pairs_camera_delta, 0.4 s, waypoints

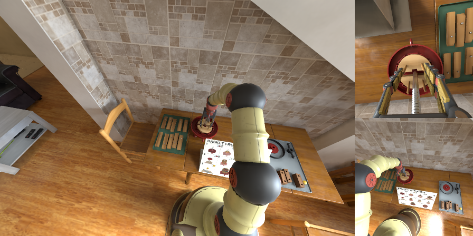R 238 54 1023, 1 61 79, -96 -21 17, 62. Base. Camera 1749, 0 -61 -79

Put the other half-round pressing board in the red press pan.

position x=+2 y=-5 z=+7 rotation rx=-0.5 ry=-0.4 rz=+0.3 grip=-9 | base forward=+0 left=+0 turn_left=+0.0
